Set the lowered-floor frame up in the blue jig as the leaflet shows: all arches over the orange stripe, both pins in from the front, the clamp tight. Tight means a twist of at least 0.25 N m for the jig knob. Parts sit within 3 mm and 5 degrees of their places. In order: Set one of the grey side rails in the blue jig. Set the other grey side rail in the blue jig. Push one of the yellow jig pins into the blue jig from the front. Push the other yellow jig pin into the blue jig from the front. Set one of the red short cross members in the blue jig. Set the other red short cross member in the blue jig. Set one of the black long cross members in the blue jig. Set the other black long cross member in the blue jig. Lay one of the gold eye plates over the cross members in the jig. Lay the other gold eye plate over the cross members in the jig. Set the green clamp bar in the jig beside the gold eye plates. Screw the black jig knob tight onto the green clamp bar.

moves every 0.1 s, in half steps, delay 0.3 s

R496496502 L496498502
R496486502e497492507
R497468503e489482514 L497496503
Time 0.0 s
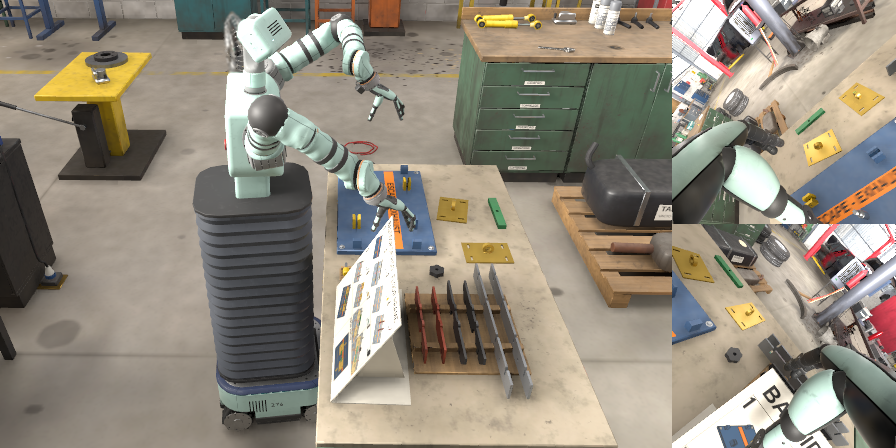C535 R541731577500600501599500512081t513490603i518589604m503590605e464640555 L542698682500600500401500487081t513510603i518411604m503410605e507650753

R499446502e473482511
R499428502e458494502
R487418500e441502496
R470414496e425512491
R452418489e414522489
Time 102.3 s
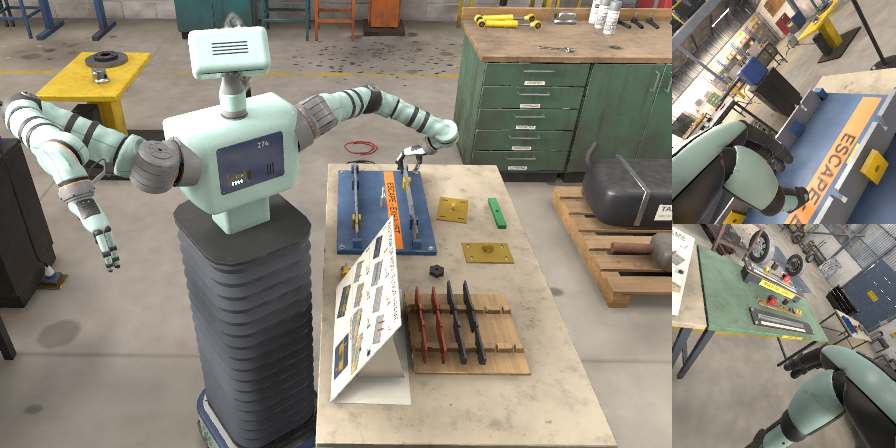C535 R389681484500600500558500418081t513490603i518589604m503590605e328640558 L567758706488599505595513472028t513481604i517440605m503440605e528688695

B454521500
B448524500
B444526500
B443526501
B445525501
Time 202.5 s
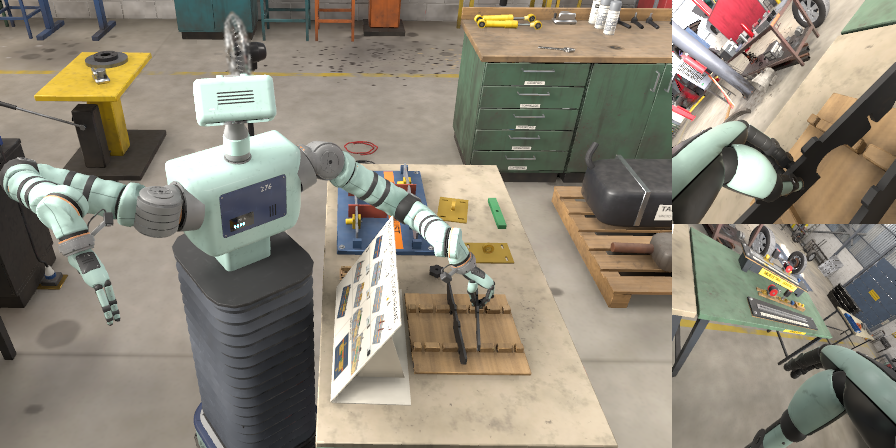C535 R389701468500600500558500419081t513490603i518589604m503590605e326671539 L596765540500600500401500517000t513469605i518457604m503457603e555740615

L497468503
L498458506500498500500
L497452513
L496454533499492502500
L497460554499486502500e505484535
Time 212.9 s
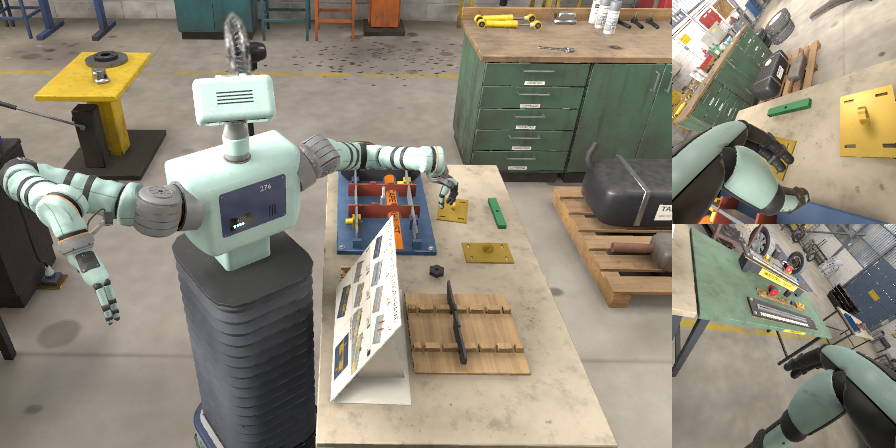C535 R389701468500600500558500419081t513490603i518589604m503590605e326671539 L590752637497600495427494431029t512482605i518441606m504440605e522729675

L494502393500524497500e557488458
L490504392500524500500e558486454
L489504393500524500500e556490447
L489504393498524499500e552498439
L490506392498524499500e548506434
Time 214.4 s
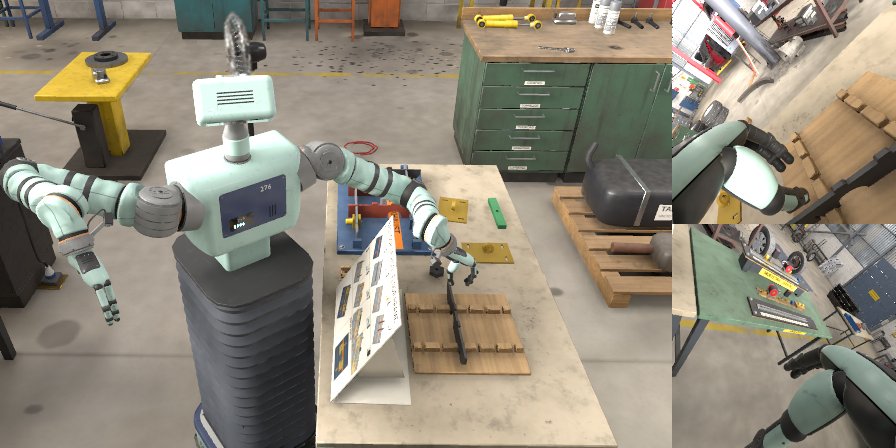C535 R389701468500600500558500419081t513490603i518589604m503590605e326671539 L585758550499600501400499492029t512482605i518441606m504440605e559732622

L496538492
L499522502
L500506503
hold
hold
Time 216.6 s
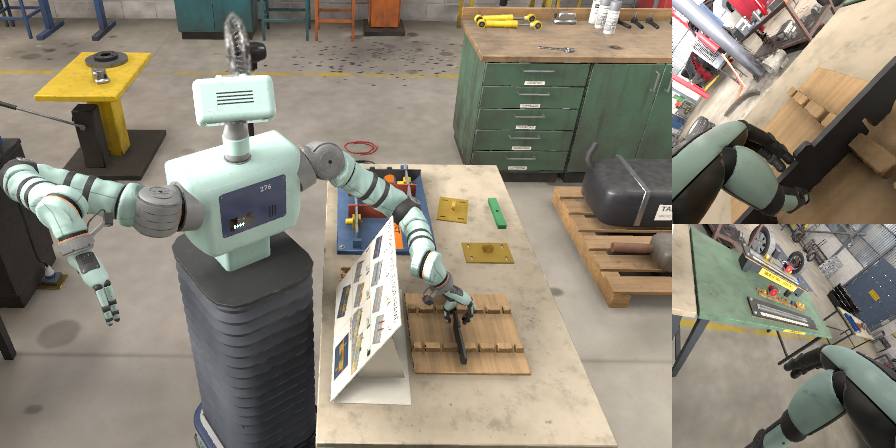C535 R389701468500600500558500419081t513490603i518589604m503590605e326671539 L584780539500600500400500502029t512482605i518441606m504440605e554742614

Lt501482499i500512500m500512500
Li500512499m500512500
Li500513497m500511498
Lt501492498
Lt501490496i499511495m500507497
Lt501486494i498515493m500509496
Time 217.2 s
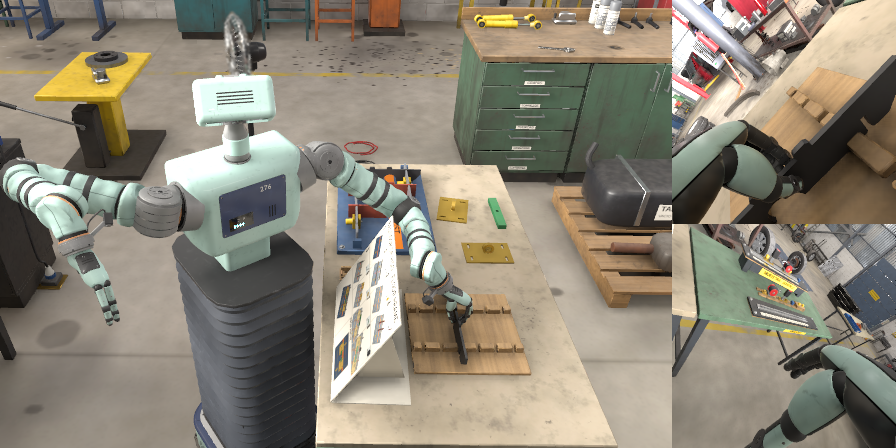C535 R389701468500600500558500419081t513490603i518589604m503590605e326671539 L584780539500600500400500502004t513468605i518451605m504451606e554742614

Lt501483492i498516492m500511494
Lt502479491i500516493m501512494
Lt503474488i500516492m501511493
Lt504470486
hold
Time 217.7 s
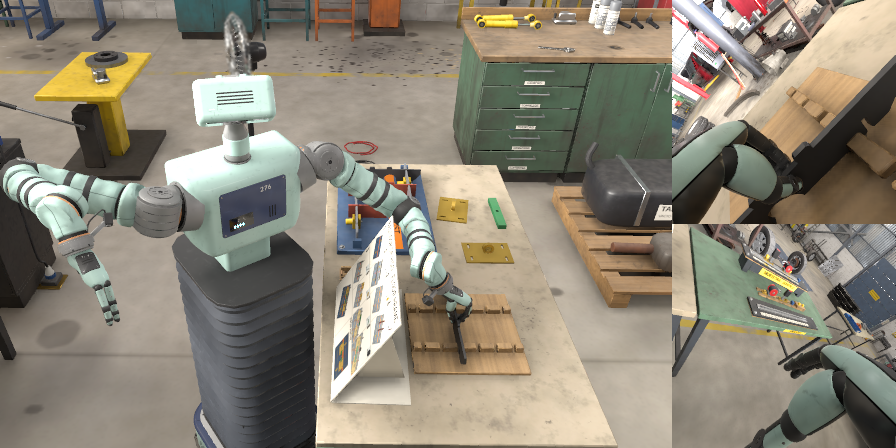C535 R389701468500600500558500419081t513490603i518589604m503590605e326671539 L584780539500600500400500502001t512469605i516456604m503456604e554742614

hold
L500488500
L499480502
L499472502
L499468502
L499464502
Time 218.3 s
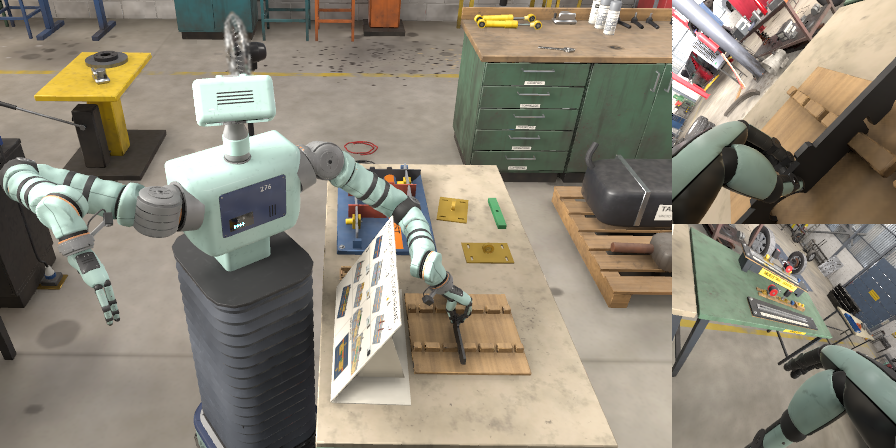C535 R389701468500600500558500419081t513490603i518589604m503590605e326671539 L584780540500600500400500502000t514470605i519457604m507457604e554742614

L499470502
L499480502
hold
hold
L499494502t500490497i497502499m497500500
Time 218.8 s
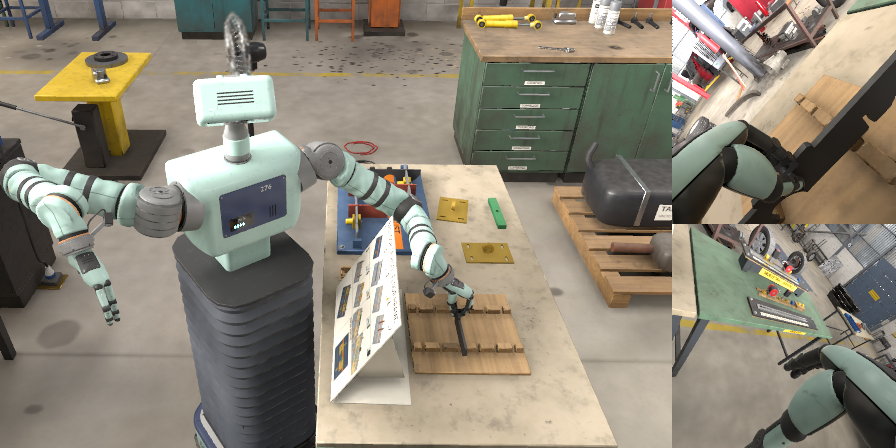C535 R389701468500600500558500419081t513490603i518589604m503590605e326671539 L584773540500600500400500502000t514470605i519457604m507457604e555740614

L499492502t500485495i497503498
L499482502t500481493i497505497
L497470503t500478491i498508495m498504498
L497458503t501477490i500512494m498507497
L499458502t502494498i501506498m499503499
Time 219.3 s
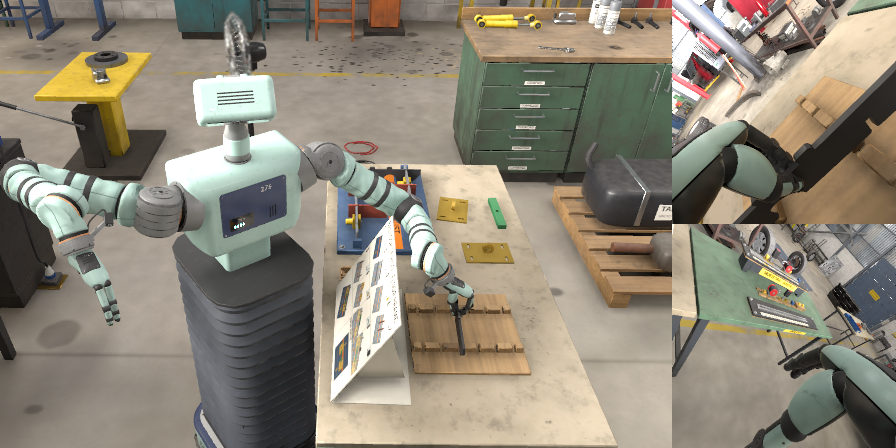C535 R389701468500600500558500419081t513490603i518589604m503590605e326671539 L584773539500600500400500502002t513469605i517455605m505454605e555740614

L499450504t503500500i502505499m500501499
L501462506t503502500i501504499
Lt502501500m501500500
hold
Lt500505501i501496502m500496502
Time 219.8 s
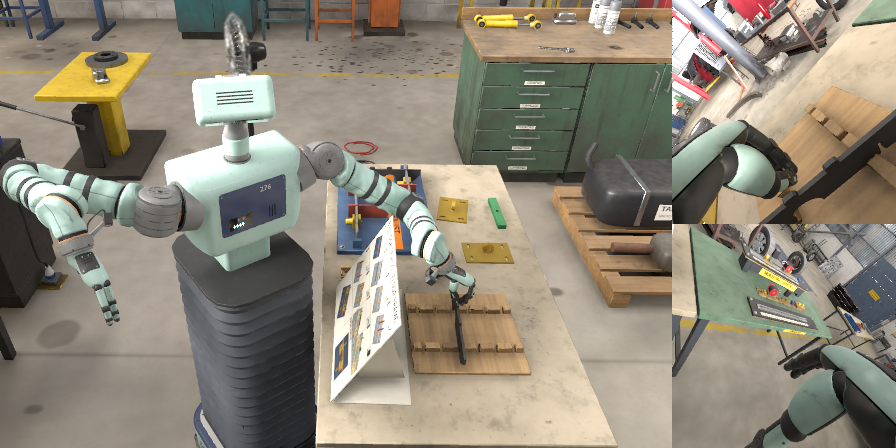C535 R389701468500600500558500419081t513490603i518589604m503590605e326671539 L584762540500600500400500502000t511462603i517455604m503456604e557738613

L500504500503500500500t500510501i501490501m500490501
L500512500506502499500t500515501i500485501m500485501
L501516498506502499500i500488500
L501518498507502501500
L501518498507502501500
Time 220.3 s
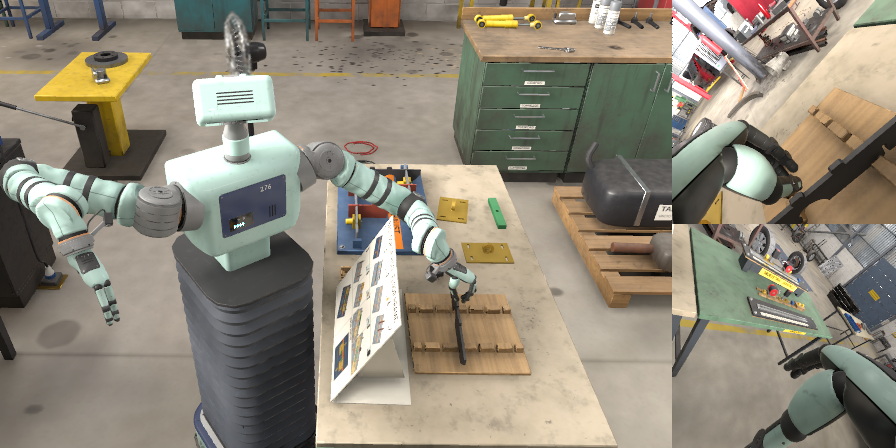C535 R389701468500600500558500419081t513490603i518589604m503590605e326671539 L584762540500600502400500502008t512471604i518450605m503450605e557737612

L501518498508502499500
L501514498506502499500
L500508500503502500500
hold
hold
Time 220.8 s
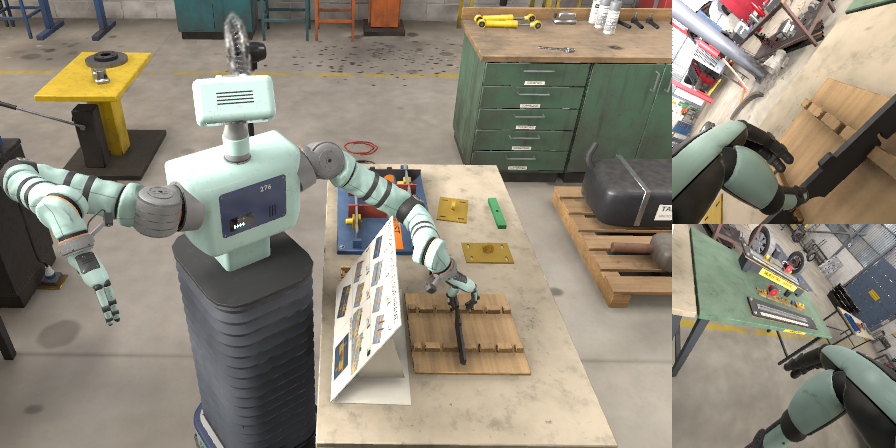C535 R389701468500600500558500419081t513490603i518589604m503590605e326671539 L585767539500600509400500504027t512480605i518441605m503440605e557738610

L499508502
L499520502
L499524502
L499526502
L499524502
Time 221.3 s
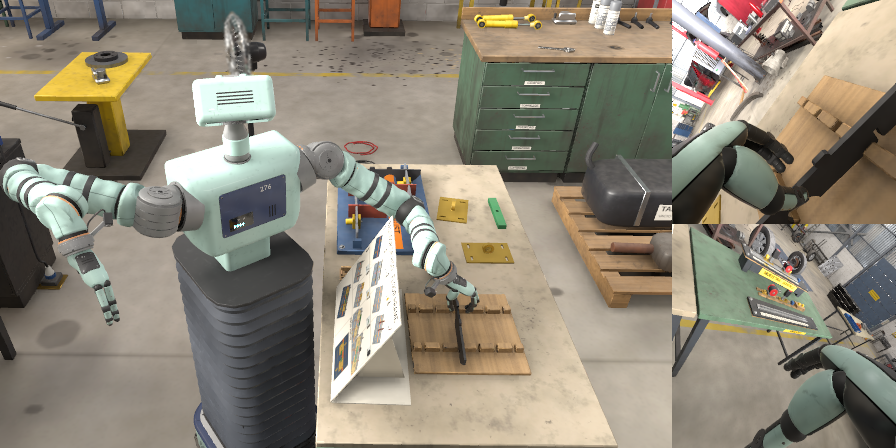C535 R389701468500600500558500419081t513490603i518589604m503590605e326671539 L585769539501600510400500505027t512480605i518441605m503440605e556739610

L499518502
L500508503
L500500503
hold
hold
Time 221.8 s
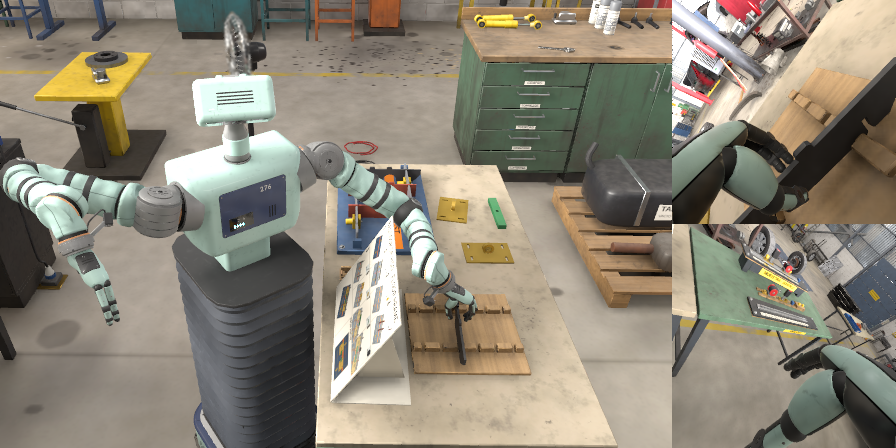C535 R389701468500600500558500419081t513490603i518589604m503590605e326671539 L584777539500600510400500505027t512480605i518441605m503440605e555741610

Lt501485499i500509500m500511500
Lt501483499i500510500m500512500
Li500511500m500512499
Li500512498m500508498
Lt501492498m500507498
Lt501489496i499511496m501509497
Lt502485494i498514493
